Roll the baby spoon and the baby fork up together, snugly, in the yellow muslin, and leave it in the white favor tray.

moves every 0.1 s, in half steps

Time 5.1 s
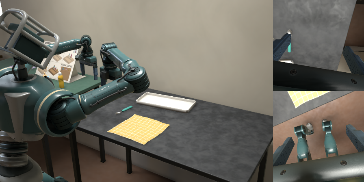C522 R464636593500600499570500429110e494594526 L424646681500600500430500572110e352605668

hold
B504501499
B513505497
B526510494
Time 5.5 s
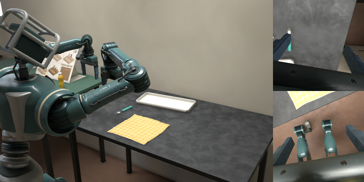C522 R465636596500600500570500429110e495594528 L427645683500600500431500572110e354605670

B539516490
B550519488
B556521486
B559522486
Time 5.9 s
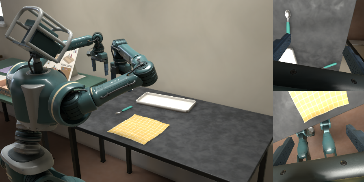C522 R477636613500600499567500426110e503594543 L441646702500600500433500575110e366605689

B559523485
B555521486
B548518488
B538515491
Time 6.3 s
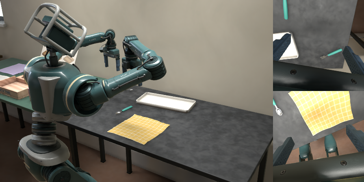C522 R489637631500600499564499424110e513594560 L457646721499600499436500577110e383605712

B527511494
B513505497
hold
hold
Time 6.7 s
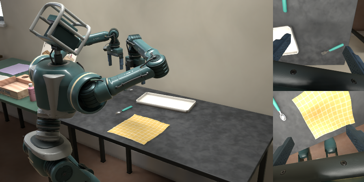C522 R492636635500600499564500423110e517594566 L461646725499600500437500578110e388605719

hold
hold
hold
hold
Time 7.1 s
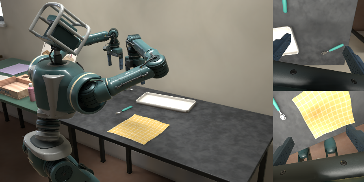C522 R492636635500600499564500423110e516594565 L461646725500600500437500578110e388605718

R493520522500528500460 L501514518498480498460
R485540547500558500460 L504530536498460494460
R481550557500576500460 L505540548496444492460
R483548555500582500460 L507540548496438492460
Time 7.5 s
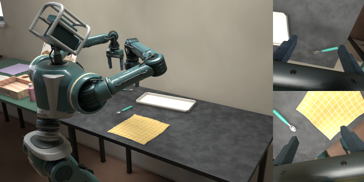C522 R489644644500600499527499404084e515595572 L462652733504600498417504555081e387608719

R485544551500586500460e487498547 L507536544496434492460
R485542549502586500467e485496545 L506534542496434492500
R485538545502586500500e484498541 L504532542495434490500
R485538543502586500500e484504541 L504532540495434490500
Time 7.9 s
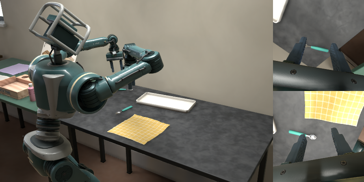C522 R486653653500600499466499406048e512595582 L463659741511599498401511510046e386612720

R486538543500586500500e482504541 L504530540495436490500
R486538543500586500500e480502541 L506528540496436492500
R486536543502586500500 L506528538496434492500
R486536541502586500500 L506530536495434490500
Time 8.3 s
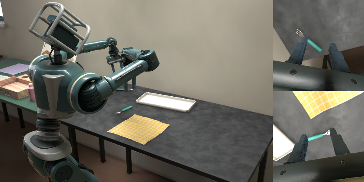C522 R484661663500600499417500444047e508596592 L464665749517599501408516463046e386615720

R486538541502586500500 L504532538495434490500
R486538543500586500500 L504532540495434490500
R487538545500586502500 L504532540496434492500
R487542545502586502500 L504534540496434492500
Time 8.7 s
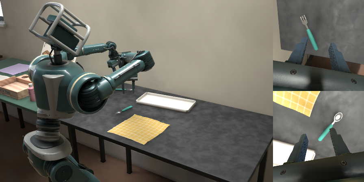C522 R481669672499600499400499502047e503599601 L465672758521598507437519425046e386618720

R485544545502586500500 L504540542496434492500
R485550547500586500500 L503544544495436490500
R485560549500584500500e459526551 L503552544496440492500
R485568549500576500500 L502558540496448494500
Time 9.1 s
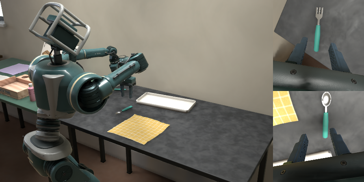C522 R478680682500600499420500559047e496604611 L466682767522597513477518404046e390622719

R488568537502548498500 L502556526498468496500
R493564520502520498500 L501546512
R498540508 L500528502
hold
